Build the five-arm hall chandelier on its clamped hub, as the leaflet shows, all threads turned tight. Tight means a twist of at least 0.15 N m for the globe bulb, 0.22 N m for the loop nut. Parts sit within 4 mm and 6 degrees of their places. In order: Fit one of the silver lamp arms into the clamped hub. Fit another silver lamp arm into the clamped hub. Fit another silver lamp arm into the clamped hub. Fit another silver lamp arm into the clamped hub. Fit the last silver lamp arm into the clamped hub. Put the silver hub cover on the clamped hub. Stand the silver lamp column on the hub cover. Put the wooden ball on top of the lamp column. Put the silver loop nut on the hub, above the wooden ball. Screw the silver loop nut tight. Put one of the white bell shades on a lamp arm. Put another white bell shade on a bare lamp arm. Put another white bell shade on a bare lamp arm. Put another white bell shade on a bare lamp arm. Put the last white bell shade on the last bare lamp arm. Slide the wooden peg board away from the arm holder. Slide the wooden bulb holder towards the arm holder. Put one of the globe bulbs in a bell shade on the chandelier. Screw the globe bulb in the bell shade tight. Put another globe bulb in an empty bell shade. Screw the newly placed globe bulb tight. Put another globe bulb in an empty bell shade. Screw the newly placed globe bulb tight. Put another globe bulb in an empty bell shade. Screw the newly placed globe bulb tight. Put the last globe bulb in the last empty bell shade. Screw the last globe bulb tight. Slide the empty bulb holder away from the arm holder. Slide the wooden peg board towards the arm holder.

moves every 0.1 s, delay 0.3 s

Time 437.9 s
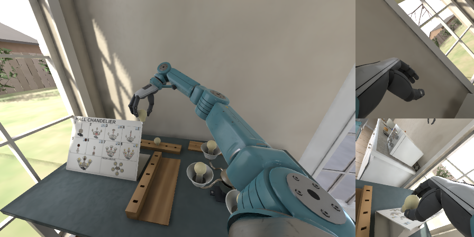C525 R462554367484598486435479427037t515520624i521572626m504572625e530534348 L344460193454582534567557452030t516476624i521431625m504431625e412498158 E446525

R503515478499484499500
R502510489
R501504497500497500500
R500501500
R499500500499500500500
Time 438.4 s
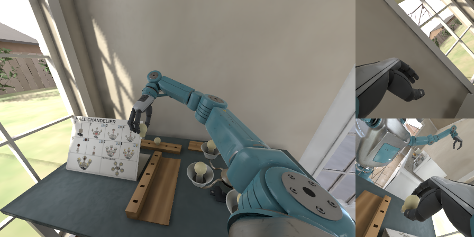C525 R464561354490598480460478411037t515520624i521572626m504572625e530538348 L344460193454582534567557452030t516476624i521431625m504431625e413498158 E446525

hold
hold
Rt502517496m500494498 B499499497
B499499489
B498498477
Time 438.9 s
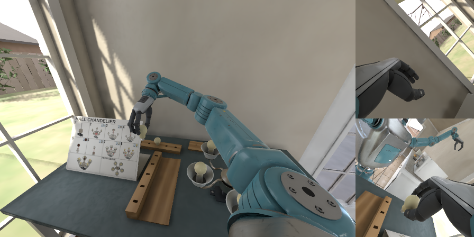C525 R464561354490597480460477411037t515520624i521572626m504572625e529538348 L344460193454582534567557452030t516476624i521431625m504431625e413498158 E446525

B497497464
B496495453
B495495444
B494494437
B493494431
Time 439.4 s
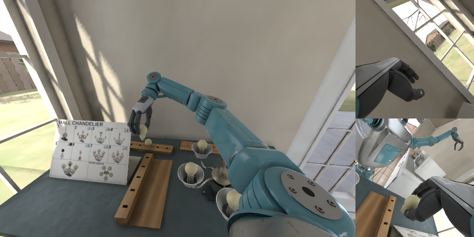C525 R464561354490597480460478411036t516520624i521572626m504571625e526538348 L344460193454582534567557452030t516476624i521431625m504431625e413498156 E446525

B493493427
B493493424
B493493425
B493494428
B493494432
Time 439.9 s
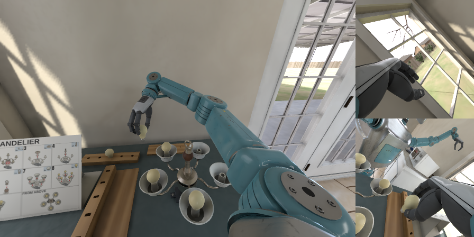C525 R464561354490597480460477411036t516520624i521572626m504571625e525538348 L344460193454582534567557452030t516476624i521431625m504431625e414498155 E446525

B494494438
B495495447
B496496456
B497497467
B498498479
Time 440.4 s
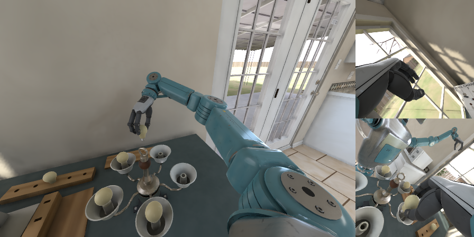C525 R464561354490597479460477411036t516520624i521572626m504571625e529538348 L344460193454582533567557452030t516476624i521431625m504431625e412498158 E446525

B499500491
hold
hold
hold
hold
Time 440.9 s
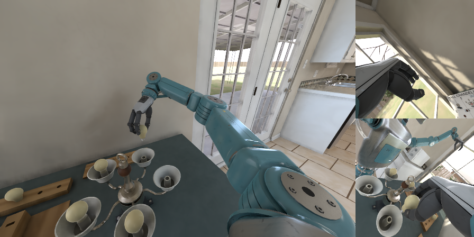C525 R464561354490597480460477411036t516520624i521572626m504571625e529538348 L344460193454582534567557452030t516476624i521431625m504431625e413498159 E446525

hold
hold
R499512499
R498525498
R498536499501500500500
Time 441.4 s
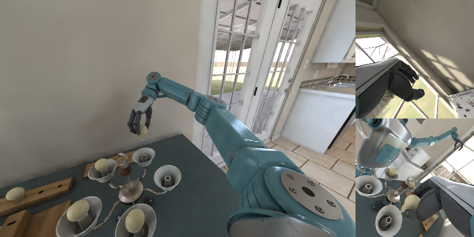C525 R464561354490597480460477411036t516520624i521572626m504571625e529538348 L344460193454582534567557452030t516476624i521431625m504431625e413498158 E446525

R498539499
R499534499
R500525500
R500513500t500517496i500488497
R500504500
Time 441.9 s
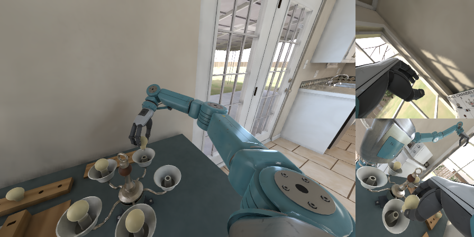C525 R463579353491598480460478411036t516520624i521572626m504571625e532546349 L344460193454582534567557452030t516476624i521431625m504431625e413498158 E446525

hold
R500500500
hold
hold
hold
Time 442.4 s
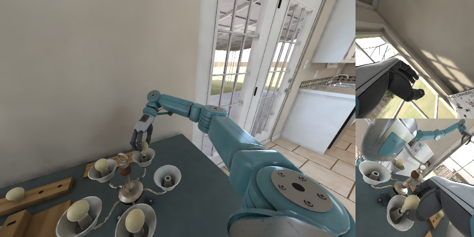C525 R463581354490598480460478411036t515520624i522571625m504571625e532547349 L344460193454582534567557452030t516476624i521431625m504431625e413498158 E446525

R499502500498500501500
R499505499497500501500
R500506499
R500505500e501499500
R500505500e501498500
R500505500t502517497
R500505500
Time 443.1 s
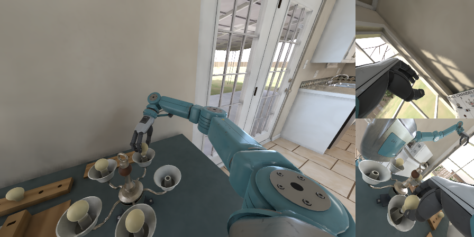C525 R463583353490597478461476411036t515520624i522571625m504571625e532548349 L344460193454582534567557452030t516476624i521431625m504431625e413498158 E446525

R500505500
hold
hold
hold
hold
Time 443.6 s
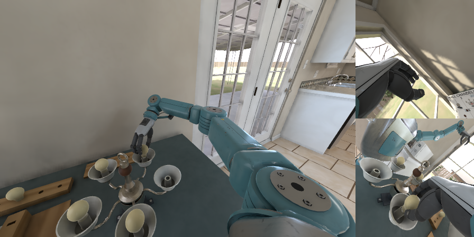C525 R463585353490597478461476411036t515520624i522571625m504571625e532549349 L344460193454582534567557452030t516476624i521431625m504431625e413498158 E446525

hold
hold
R500501500
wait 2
R500502500500522500500t503520496i499488497
R500502499500544500500
R502501499500554500500
R502501498500551500500m500494499
R501500498499532501500
R500500499499512501500
Rt502516497i499489498
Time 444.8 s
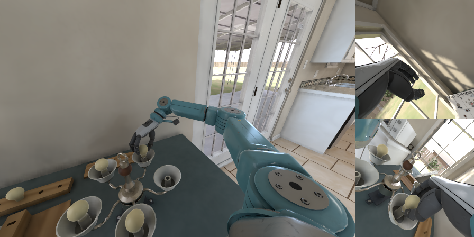C525 R462586353480597488418477448035t516521624i521571625m504571625e557549347 L344460193454582534567557452030t516476624i521431625m504431625e412498158 E446525

R500500500500501500500t502513498i500491499m500496499
hold
Ri500491498
Rt501507499i499496499m500498500
Rt500501500i499500500m501500500
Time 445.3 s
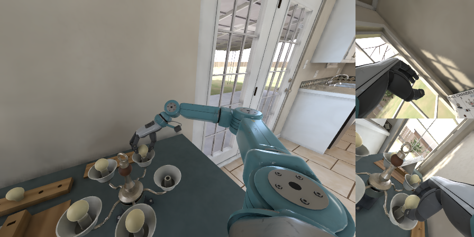C525 R462586353477597491409475465036t516520624i521571626m504571625e561548345 L344460193454582534567557452030t516476624i521431625m504431625e413498158 E446525

Rt500499500i500501500m500501500
Rt500498500i500502500m500502500
R499501500502489497500t500498500i500502500m500502500e487496504
R498500500505469492500t500497500i500503500m500503500
R497499500509454489500t500494500i500507500m500507500
R497499499511449489500t500495500
R498498499513449491500e438490501
R499498498515449493500t500499500
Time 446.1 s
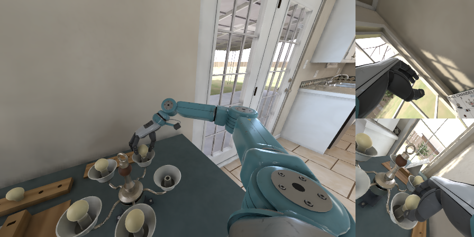C525 R462586353487599491422484440043t516517625i521575626m504575625e547547349 L345460193453582534567557452030t516476624i521431625m504431625e412498158 E446525

R500499498516448496500
R501500498516448498500
R501499498516449501500e483490496
R502499498516449505500
R503500499514449508500e508488501
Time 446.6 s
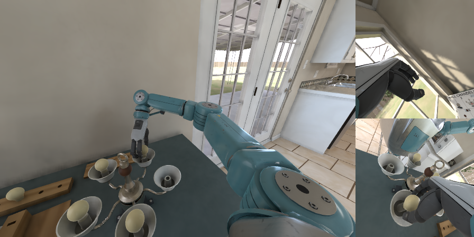C525 R462586353498599512502512401053t515513625i521581626m504580626e523543348 L344460193454582534567557452030t516476624i521431625m504431625e412498158 E446525

R504500501512450510500
R504500502508450509500e519492502
R502500503503449505500
R500500502501460501500
R500501501500480500500
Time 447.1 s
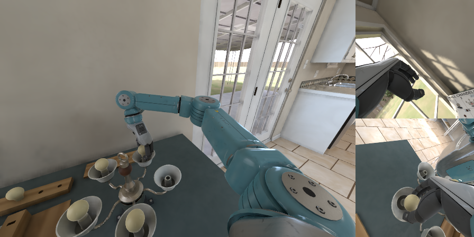C525 R463585353467592523575540447053t515513625i521581626m504580626e527538348 L345459193454582534567557452030t516476624i521431625m504431625e413497158 E446525

hold
hold
hold
Rt500503500i500497500m500497500
R500500500499501500500t500506500i500495500m500495500
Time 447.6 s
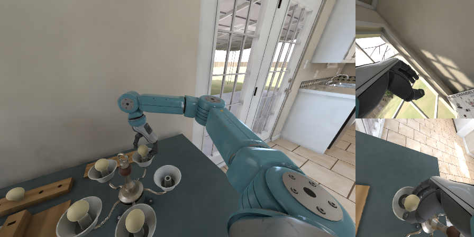C525 R462585353458591507589542486053t515513625i521581626m504580626e528538348 L344460193454582534567557452030t516476624i521431625m504431625e412498158 E446525

Ri500495500m500495500
Rt500505500i500494500m500495500
Rt500504500i500494500m500495500
Rt500504500i500494500m500495500
Rt500499500i500499500m500494500
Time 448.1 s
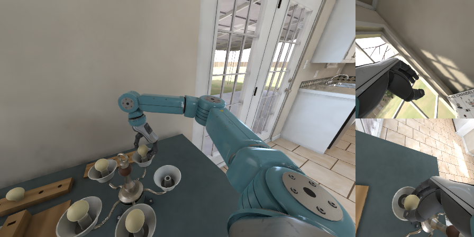C525 R463585353458591506589542484041t516518625i521574626m504574626e528538348 L344460193454582534567557452030t516476624i521431625m504431625e412498158 E446525

R500500500500503500500t500501499i500498499m500499499
R499500498500522500500t500509499i500493499m500498499
R498500497501543500500t501517497i499489498m501497499
R498500496500554499500t501515497i499491498m501496499e496497499
R497500496500556500500t502515497i499490497m500495498
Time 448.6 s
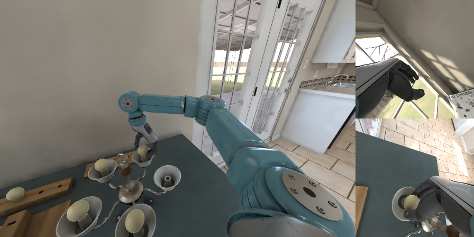C525 R462585353460591515584542466037t515519624i522571626m504572625e528539348 L344460193454582534567557452030t516476624i521431625m504431625e412498158 E446525

R497500497500556500500t502516497i499489497m500494498
R496500498500556500500t502517496i499488497
R496500499500557500500t502519495i499487497e503498500
R496500499500557500500
R496500500499557500500t502519496
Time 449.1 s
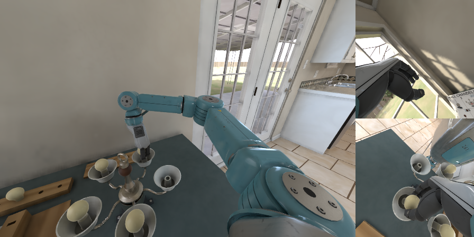C525 R462585353489591541525542413035t515521624i521571625m504571625e527538348 L344460193454582534567557452030t516476624i521431625m504431625e412498158 E446525

R496500501499556500500
R496500502500556500500e508497501
R497500503500557500500e511494500
R498500504500557501500
R499500504500556501500
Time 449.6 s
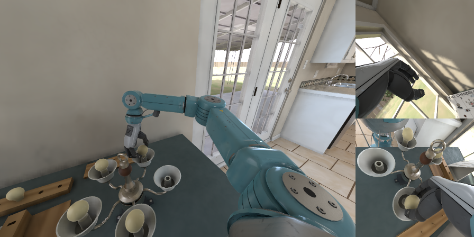C525 R462585353530590531438543434035t515521624i521571625m504571625e530537348 L344460193454582534567557452030t516476624i521431625m504431625e413498159 E446525

R499500504500556500500
R499500505500557500500e508495500
R501500504500557500500e507495500
R502500504500557500500e507494499
R503500504500557500500
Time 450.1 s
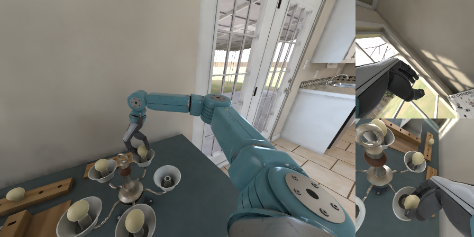C525 R461586353541590487414543528035t515521624i521571625m504571625e534536348 L344460193454582534567557452030t516476624i521431625m504431625e412498158 E446525

R503499503501557500500
R503500503501557500500
R503500502500556500500e498494499
R504500501500556500500t503519496m500494498
R504500500500557500500
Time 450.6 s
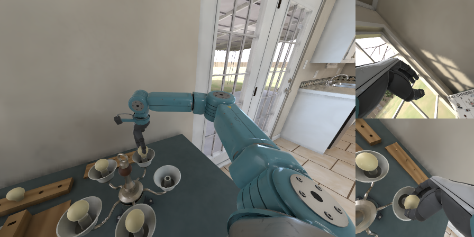C525 R462586354514590460471543586035t515521624i521571625m504571625e536534348 L344460193454582534567557452030t516476624i521431625m504431625e412498158 E446525

R504500499500557500500
R503500498500557500500e491495499
R503500498500557499500
R502500497500553499500
R501500498500533499500
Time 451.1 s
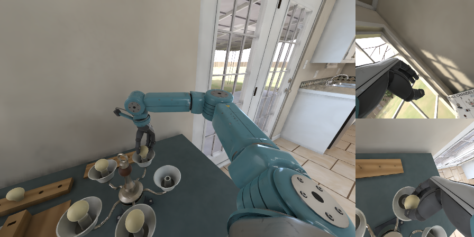C525 R462586354472590467558543569035t515521624i521571625m503571625e533532348 L344460193454582534567557452030t516476624i521431625m504431625e412498158 E446525

R501500499500513499500
R500500500
hold
hold
Rt502510498i500493498m500497499
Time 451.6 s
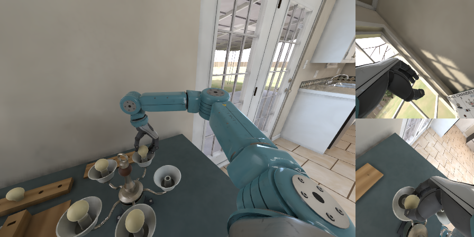C525 R462586354461591484585542532035t515521624i521571625m503571625e531532347 L344460193454582534567557452030t516476624i521431625m504431625e412498158 E446525

Rt500501500i500499500m500499500
R500500500500501500500t500499500i500501500m500501500
R500500500500497500500t500498500i500502500m500502500
R499500501500477500500t500498500i500502500m500503500
R498500502500456500500t500498500i500503500m500503500e507501501
R497500503500445500500t500493500i500507500m500507500
R496499502500443500500t500495500m501506500
R496500501500444501500e508502501
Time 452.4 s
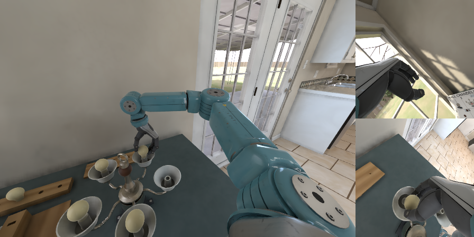C525 R462586354467590473571543556041t515518624i522574626m503574625e532532348 L344460193454582534567557452030t516476624i521431625m504431625e412498158 E446525

R496500500500444501500e508499500
R496500499500443500500
R497500499500444500500
R497501499500444500500
R497500498500444501500
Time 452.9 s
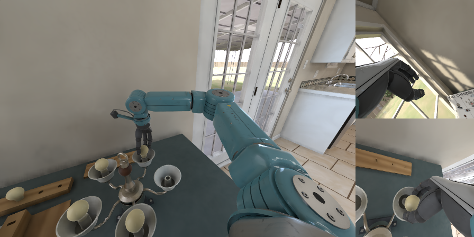C525 R461586354501590457497543590052t515513624i522580625m504580625e535533348 L344460193454582534567557452030t516476624i521431625m504431625e412498158 E446525

R498500496500443501500e500501500
R499500496500443500500
R499499496500444500500
R499501496500444500500
R500500496500443500500
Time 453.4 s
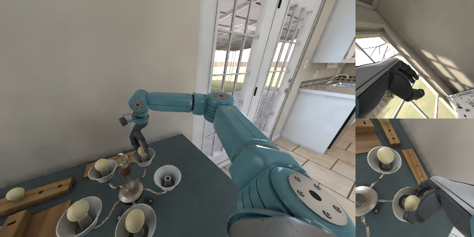C525 R461586353539591483417542536052t515513624i522581625m504580625e535536348 L344460193453582534567557452030t516476624i521431625m504431625e412499158 E446525

R502500496500443500500e491502500
R503500496500443500500e490501500
R503500498500444500500e492500499
R503499498500444500500
R504499498500443500500
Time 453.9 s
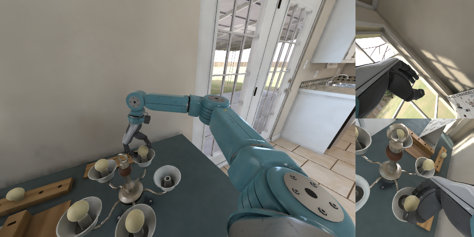C525 R462586353535591524426542447052t515513624i522581625m504580625e531537348 L344460193454582534567557452030t516476624i521431625m504431625e413498159 E446525

R504501499500443500500
R503501501500444500500e494501500
R504501501500444500500
R504500502500443500500
R503499502500443500500e499497499
